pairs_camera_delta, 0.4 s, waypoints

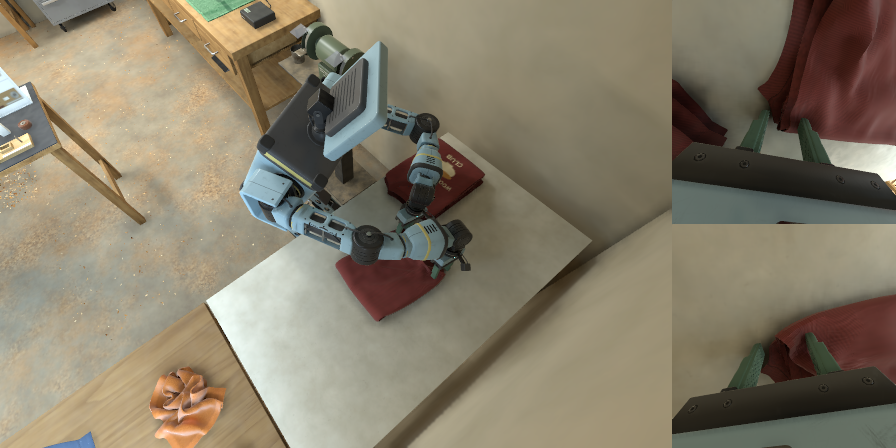R 388 174 1229, -3 69 72, -83 38 -40, 58. L 270 18 1327, -14 58 80, -83 37 -42, 41. Base. Camera 1215, -7 -48 -88

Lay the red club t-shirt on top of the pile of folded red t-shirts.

R: position x=+0 y=+2 z=+2 rotation rx=+0.1 ry=+0.0 rz=-0.1 | L: position x=+0 y=+1 z=+2 | base forward=+0 left=+0 turn_left=+0.0
